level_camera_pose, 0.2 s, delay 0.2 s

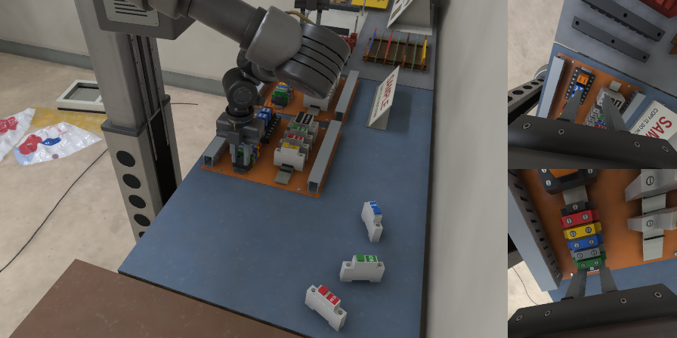R -30 672 807, 0 100 0, 94 0 -34, 23. L 191 540 1334, -1 100 0, 99 0 -16, 39. Base. Camera 712, 0 66 75, 100 -1 0
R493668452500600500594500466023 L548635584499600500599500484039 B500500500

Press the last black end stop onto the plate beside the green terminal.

R493671452500600500594500466011
